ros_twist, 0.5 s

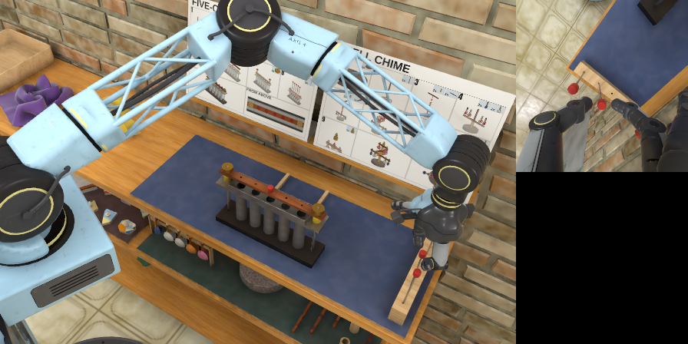R 770 -366 188, 3 3 -100, 49 87 5, 32, tips 0 -29 176, 30 124 157, 0 26 178, -30 124 157. Camera 79 -702 1078, 42 58 -70, 82 -57 1

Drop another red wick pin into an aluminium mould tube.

twist: {linear: {x: 0.000, y: 0.000, z: 0.000}, angular: {x: 0.00, y: 0.00, z: 0.00}}
gripper: {position: 0.019}
thumb: {thumb_x: 0.000, thumb_y: 0.013, thumb_z: 0.000}
index: {index_x: 0.000, index_y: 0.000, index_z: 0.000}
middle: {middle_x: 0.000, middle_y: -0.019, middle_z: 0.000}
ring: {ring_x: 0.000, ring_y: 0.000, ring_z: 0.000}
